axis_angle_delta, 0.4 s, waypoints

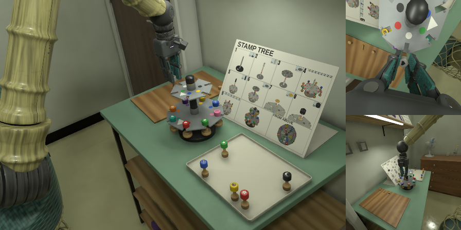R 698 -81 216, 0 -1 -100, -100 9 0, 20. Base. Camera -14 -983 779, 51 67 -54, 73 -67 -15

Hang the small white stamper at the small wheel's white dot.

position: -0.1 -0.6 -0.1; rotation: 0.10 0.34 0.94 0.5; gripper: 0.0
base: -0.1 0.0 0.0
